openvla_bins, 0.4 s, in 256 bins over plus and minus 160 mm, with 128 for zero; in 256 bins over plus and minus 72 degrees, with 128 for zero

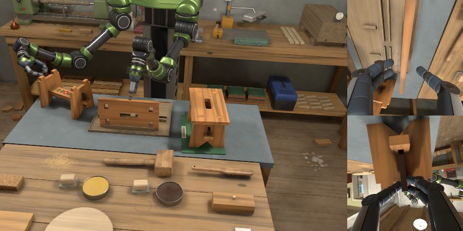R -716 -233 1750, 82 57 -6, 42 -52 74, 6, tips 0 -13 144, 12 9 146, -12 10 146. L -200 -105 1518, -24 79 56, -6 56 -82, 47, tips 0 33 145, 12 -32 146, -12 -32 146. Base. Camera 1882, 4 -82 -57

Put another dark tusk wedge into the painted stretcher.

129 135 132 129 128 129 0 128 128 128 128 128 128 128 128 128 128 128 128 128 128 128 96 128 128 128 128 128 128 128 128 128 128 128 128
